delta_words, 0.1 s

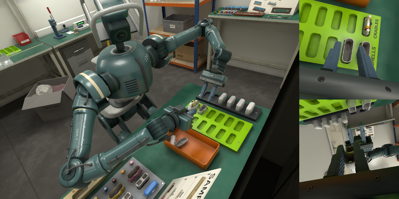R 97 504 509, 65 34 68, -72 0 69, 17. L 187 552 631, -44 75 -49, -73 1 68, 31. Base. Camera 643, -10 63 77, 99 15 0

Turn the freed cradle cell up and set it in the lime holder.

R near 1 tipaway 0 close 17 L left 22 up 47 near 35 tipnear 5 tipleft 5 B500500500
